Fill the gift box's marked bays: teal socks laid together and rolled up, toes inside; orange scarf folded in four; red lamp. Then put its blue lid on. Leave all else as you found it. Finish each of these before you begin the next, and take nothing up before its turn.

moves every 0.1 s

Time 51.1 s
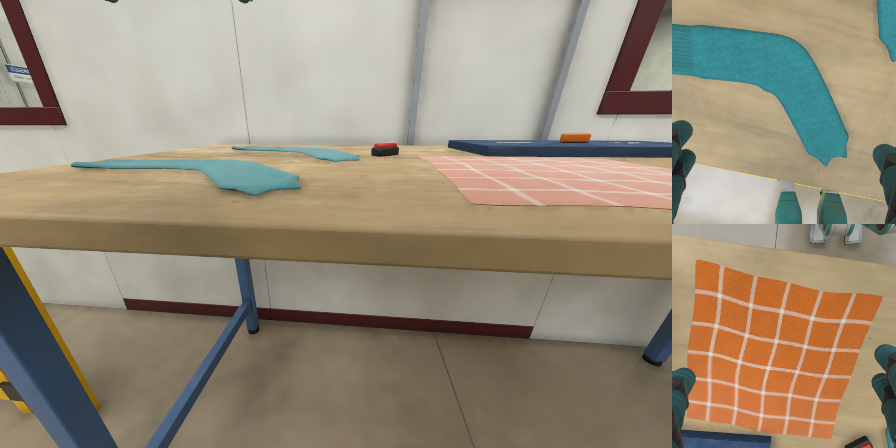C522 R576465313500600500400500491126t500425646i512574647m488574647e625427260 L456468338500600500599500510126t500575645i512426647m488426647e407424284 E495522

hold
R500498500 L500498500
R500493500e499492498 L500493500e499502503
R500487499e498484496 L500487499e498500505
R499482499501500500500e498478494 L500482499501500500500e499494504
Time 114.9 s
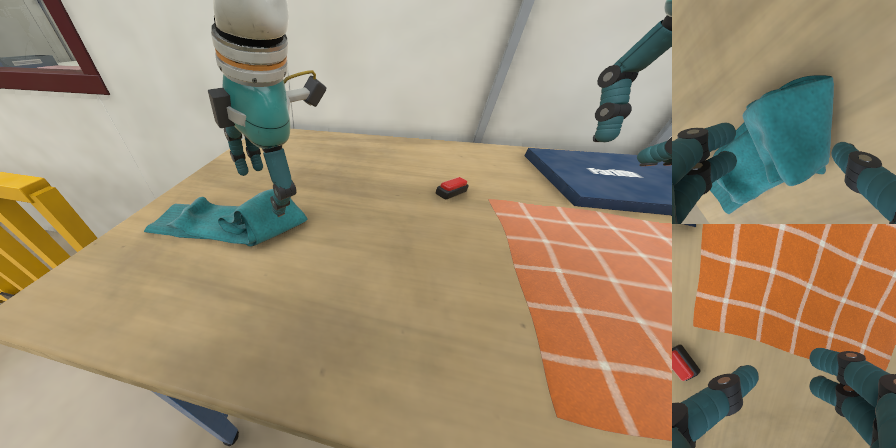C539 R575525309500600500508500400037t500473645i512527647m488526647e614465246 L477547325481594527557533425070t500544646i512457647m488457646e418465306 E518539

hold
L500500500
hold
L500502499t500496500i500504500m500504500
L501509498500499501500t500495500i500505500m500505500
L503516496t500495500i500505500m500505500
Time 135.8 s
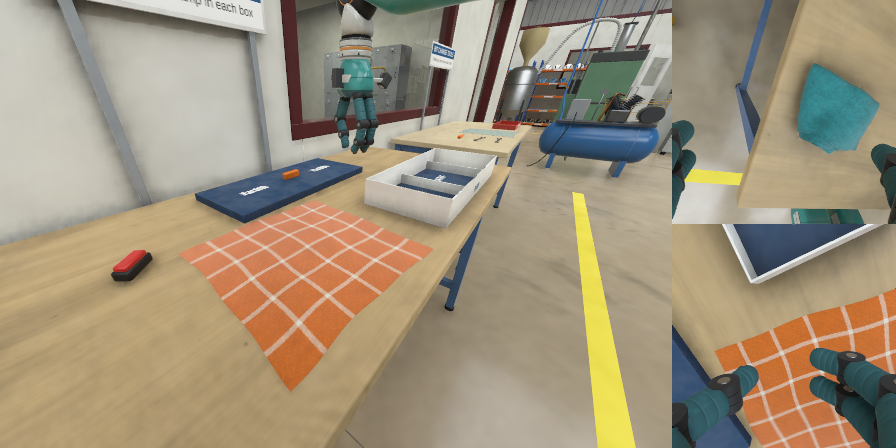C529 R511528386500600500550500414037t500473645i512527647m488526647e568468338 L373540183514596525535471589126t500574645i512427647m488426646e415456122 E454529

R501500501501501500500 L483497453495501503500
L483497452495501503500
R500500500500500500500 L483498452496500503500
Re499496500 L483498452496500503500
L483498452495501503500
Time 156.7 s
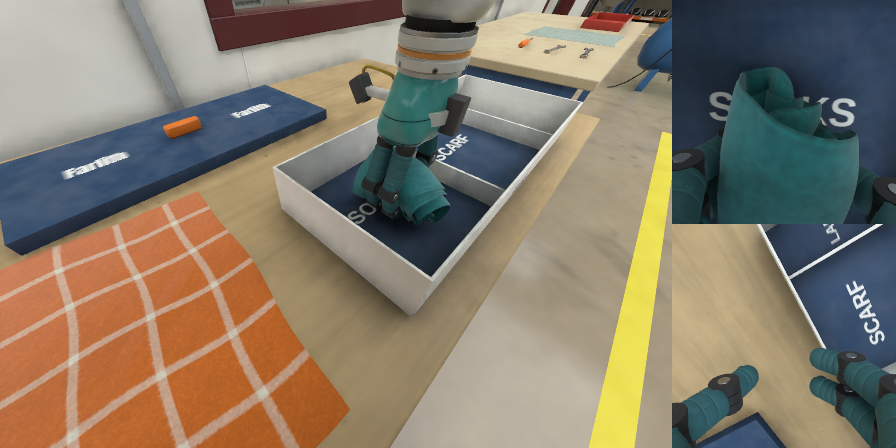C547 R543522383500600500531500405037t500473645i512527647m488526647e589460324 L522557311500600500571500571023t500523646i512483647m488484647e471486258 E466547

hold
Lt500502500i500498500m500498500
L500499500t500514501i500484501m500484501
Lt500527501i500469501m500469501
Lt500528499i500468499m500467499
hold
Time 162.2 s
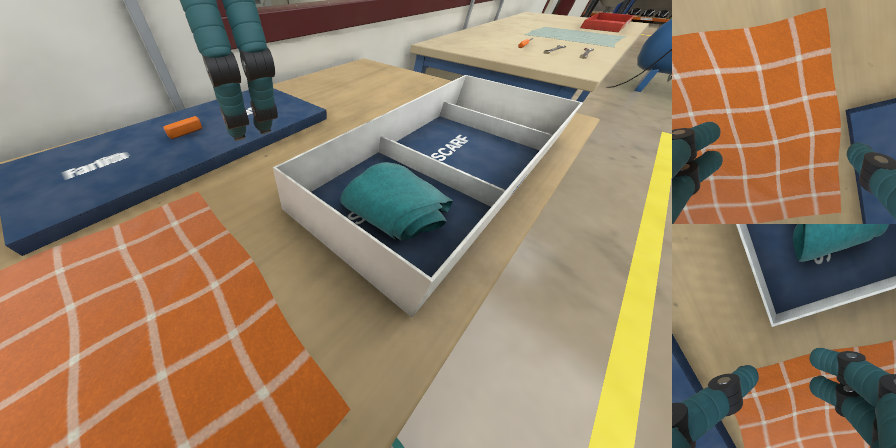C547 R480527307500600500550500413037t500473645i512527647m488526647e553465327 L420527270500600500450500587092t500555645i512446647m488446646e388475203 E466547

R499500499
L500500500
hold
B496501505
B486502519
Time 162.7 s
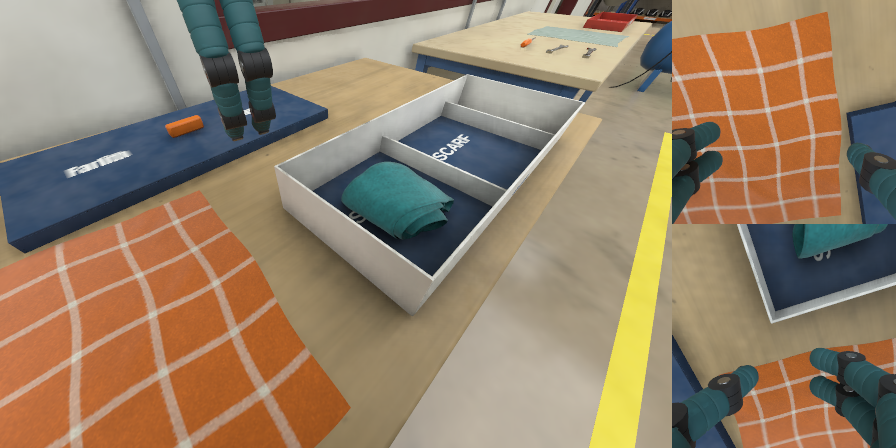C547 R480527307500600500550500413037t500473645i512527647m488526647e553465327 L420527270500600500450500587092t500555645i512446647m488446646e388474204 E466547

B473502537
B464502549
B462503549
B470502539
B484501522
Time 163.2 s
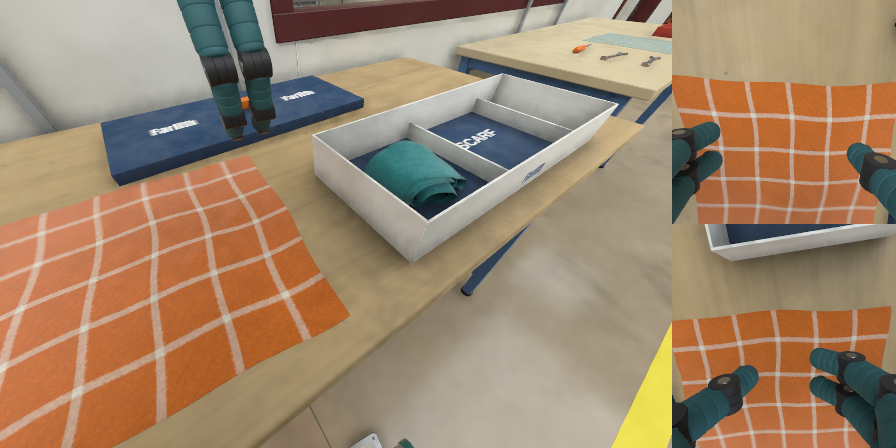C547 R480526307500600500550500413037t500473645i512527647m488526647e552465329 L420527270500600501450499587092t500555645i512446647m488446646e387475206 E466547

hold
hold
hold
hold
hold
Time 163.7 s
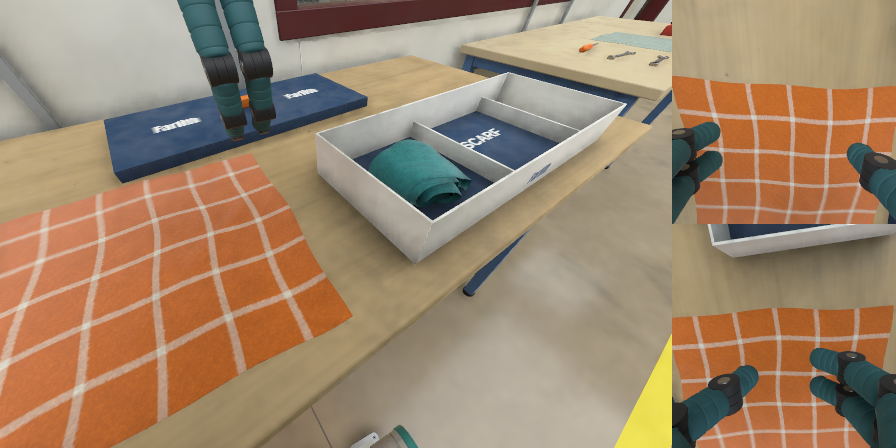C547 R480527307500600500550500413037t500473645i512527647m488526647e552465328 L420527270500600500450500587092t500555645i512446647m488446646e388474203 E466547

hold
hold
E503501
E521503
E552506
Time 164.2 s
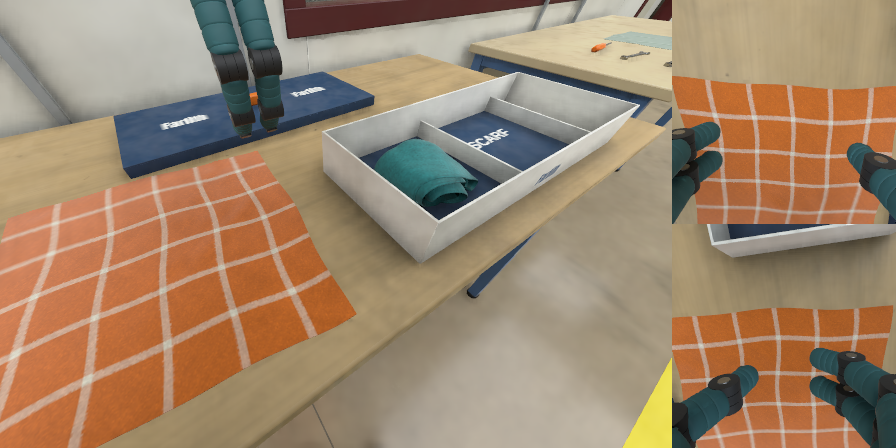C548 R484527308500600500546500411037t500473645i512527647m488526647e557465325 L422527274500600500454500589092t500555645i512446647m488446646e387474209 E468548

E585509
E608512
E613513
E600511
E570508
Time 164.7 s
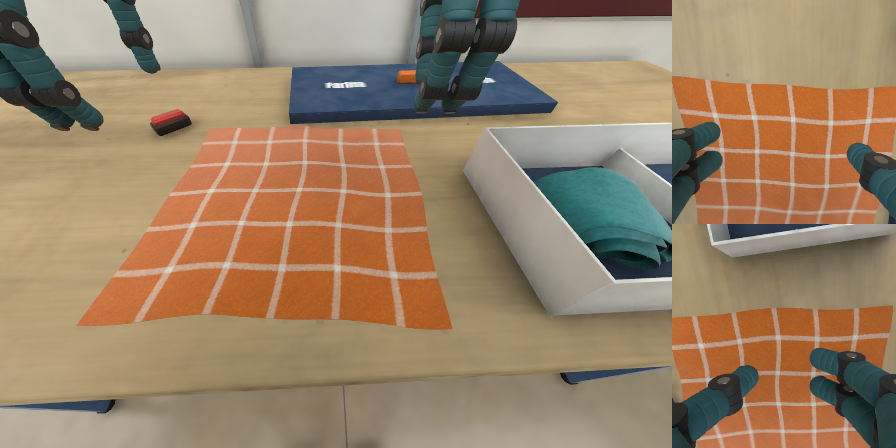C551 R524525308500600500497500400037t500473645i512527647m488526647e596464288 L453526308500600500503500600092t500555645i512446647m488446646e391473267 E497551

hold
hold
hold
hold
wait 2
Lt500498500i500501500m500501500
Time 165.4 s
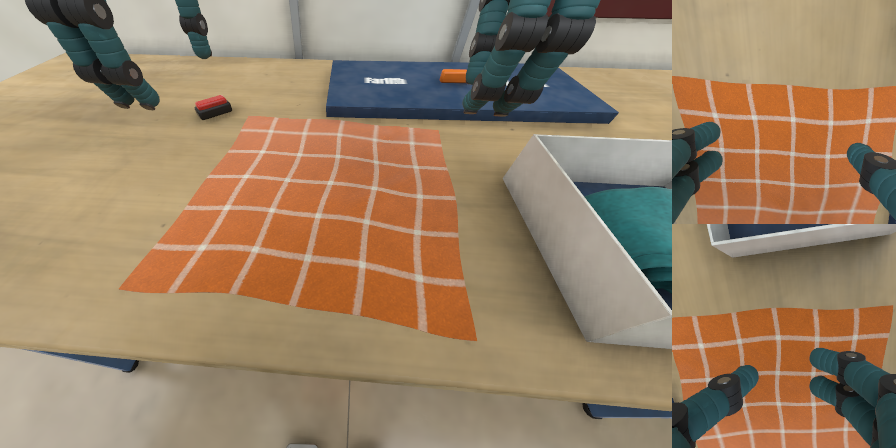C552 R534525305500600500484500401037t500473645i512527647m488526647e603463275 L463525314500600500516500599092t500555645i512446647m488446646e397473282 E505552

R500505500 L500505500t500489500i500509500m500510500
R500512500 L500512500t500487500i500512500m500513500
R500518500 L500518500i500512500m500512500
R500522500 L500522501t500495500i500512500m500512500
R500525500 L500525501t500497500i500512500m500512500
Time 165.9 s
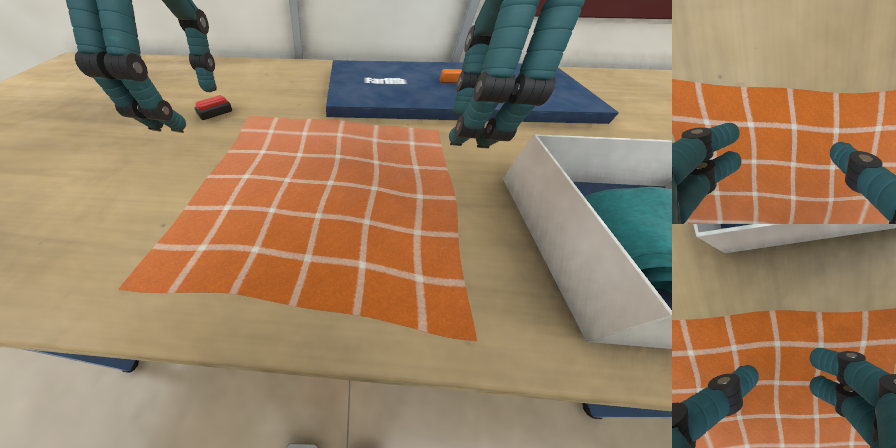C552 R534533304500600500484500401037t500473645i512527647m488526647e602468275 L463533314500600500516500599066t500543645i512460647m488461646e397477281 E505552

R500527500 L500527501t500496500i500512500m500512500
R500526500 L499526500500499500500t500490500i500506500m500505500
R500523500 L500523500t500488500i500505500m500505500
R500520500 L500520500t500496500i500501500m500501500
R500519500 L500518500t500498499i500506499m500506499
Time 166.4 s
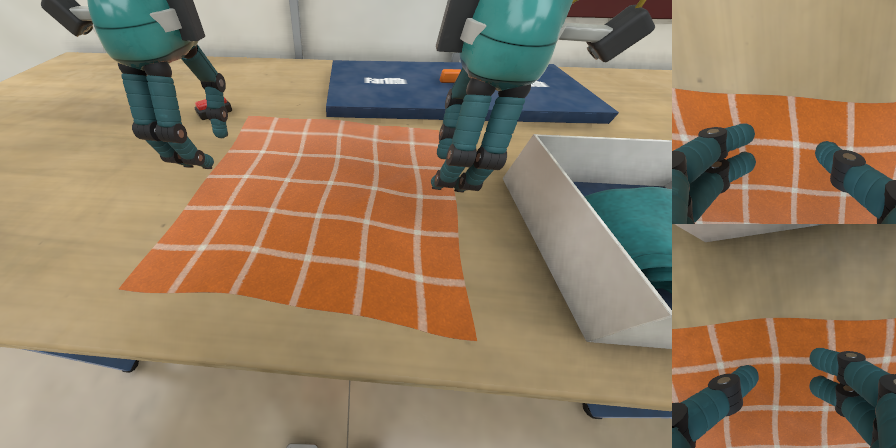C552 R534547304500600500484500401037t500473645i512527647m488526647e601475275 L463547314500600500515500599044t500532645i512471647m488472647e398483280 E505552

R500517500 L499517500t500497500i500503500m500502500
R500517500 L500517500t500496500i500502500m500502500
R500517500 L500517500t500491499i500505499m500505499
R500516500 L500517500t500499500i500501500m500501500
R500514500 L500514500t500500501i500499500m500499500
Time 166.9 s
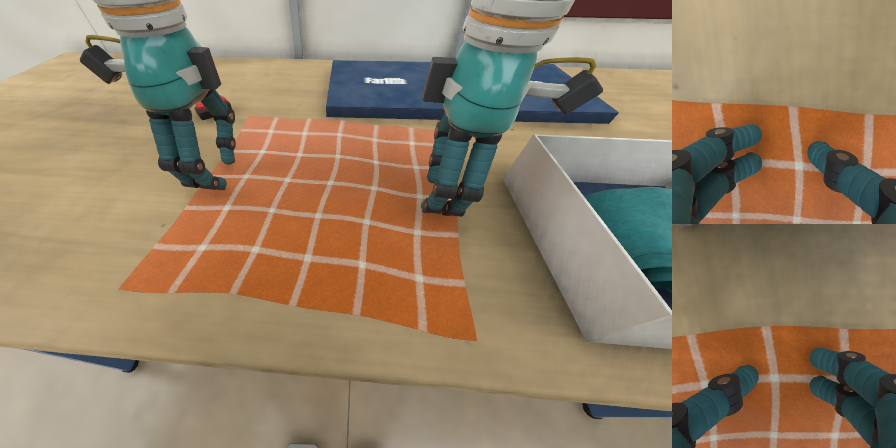C552 R534556304500600500484500401037t500473645i512527647m488526647e600481275 L463556314500600500515500599034t500527645i512476646m488476646e398488279 E505552

R500510500 L500510500t500502501m500497501
R500505500 L500505500
R500502500
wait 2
Rt500504500i500495500m500495500 L500501500t500495500i500504500m500505500
hold
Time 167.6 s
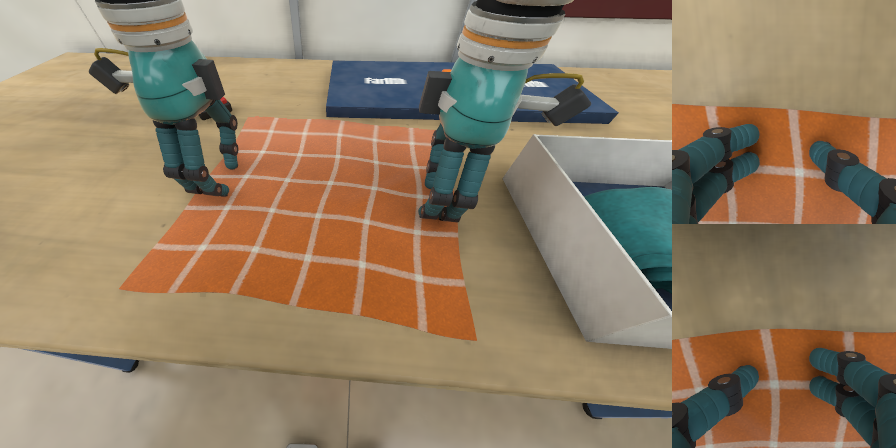C552 R534558305500600500484500401035t500473645i512526646m488526647e600482275 L463558315500600500515500599035t500527646i512475646m488475646e399489279 E505552

Rt500504500i500495500m500495500 Lt500495500i500504500
Rt500504500i500495500m500495500 Lt500495500i500504500m500505500
Rt500504500i500495500m500495500 Lt500495500i500504500m500505500
Rt500504500i500496500m500495500 Lt500495500i500504500
Rt500504500i500496500m500495500 Lt500495500i500504500m500505500
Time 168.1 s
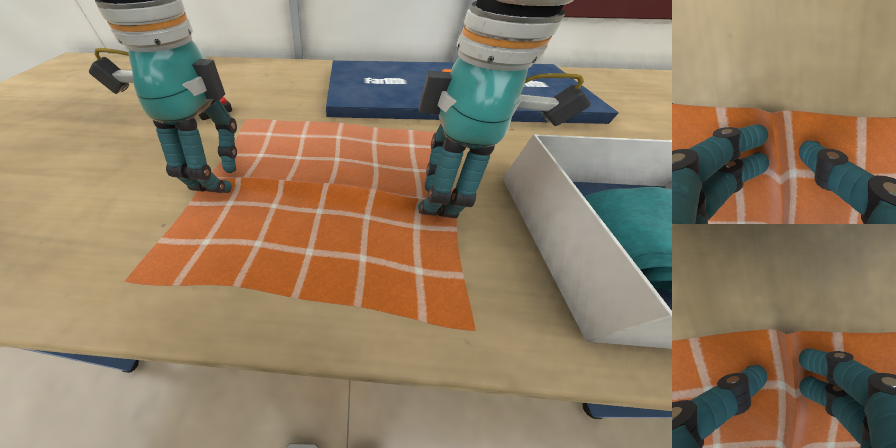C552 R533558305500600500484500401022t500479645i512518646m488518647e600482275 L463558315500600500515500599021t500519645i512481646m488482646e399489279 E505552

Rt500504500i500496500m500495500 Lt500495500i500504500m500505500
Rt500504500i500496500m500495500 Lt500495500i500504500m500505500
Rt500504500i500496500m500495500 Lt500495500i500504500m500505500
Rt500504500i500496500m500495500 Lt500495500i500504500m500505500
Rt500504500i500496500m500495500 Lt500495500i500504500m500505500
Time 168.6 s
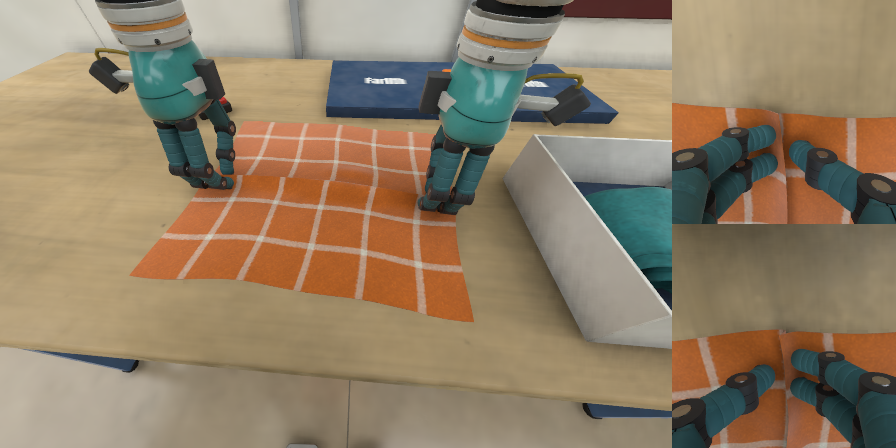C552 R533558305500600500484500401009t500485645i512513646m488511646e600482275 L463558315500600500515500599007t500512645i512487646m488489647e399489279 E505552

Rt500504500i500496500m500495500 Lt500495500i500504500m500505500
Rt500504500i500496500m500495500 Lt500495500i500504500m500505500
Rt500504500i500496500m500495500 Lt500495500i500504500m500505500
Rt500504500i500496500m500495500 Lt500495500i500504501m500506500
Rt500504500i500496500m500495500 Lt500494499i500505500m500507499
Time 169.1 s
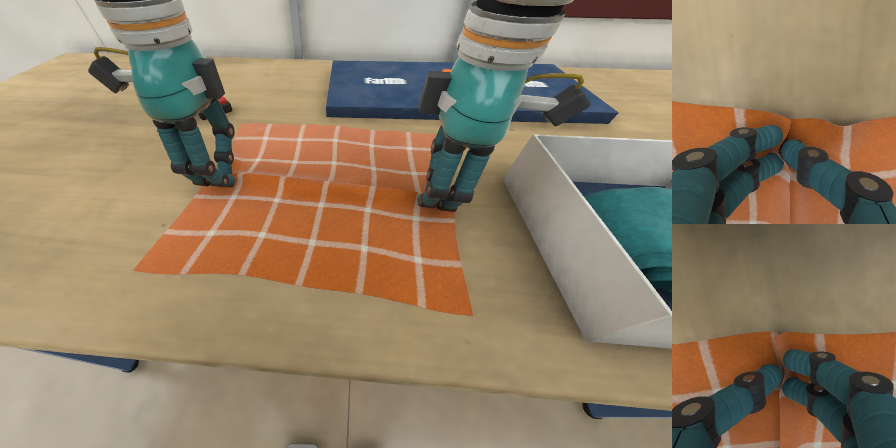C552 R533558305500600500484500401000t500490646i512507646m488506647e600482275 L463558314500600500515500599000t500507646i512491647m488493648e399489279 E505552

Rt500505500i500495500m500494500 Lt500498499i500506500m500502499
Rt500506499i500495500m500499499 L499503501500500500500i500507499
R501502500t500501499i500495500 Li500507499
Rt500506497i500497498m500494497 Lt500494498i500504498m500505498
Rt500510496i500494497m500490497 Lt500490496i500506497m500508497
